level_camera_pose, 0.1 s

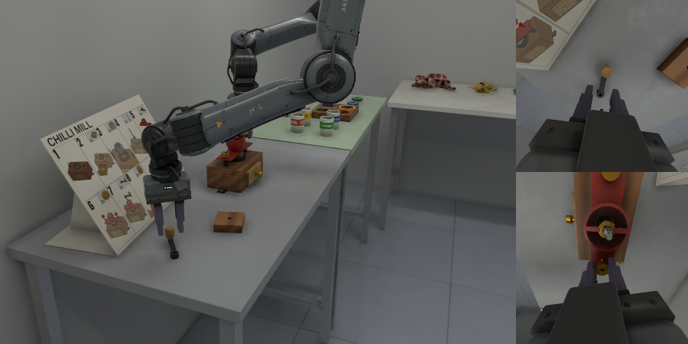R -42 451 1397, -1 100 0, -99 -1 13, 24. L -196 519 929, 0 100 0, 95 0 31, 34. Base. Camera 581, 0 38 92, 100 0 0
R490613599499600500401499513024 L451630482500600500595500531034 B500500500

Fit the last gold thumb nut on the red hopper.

R490614599499600500401499513000
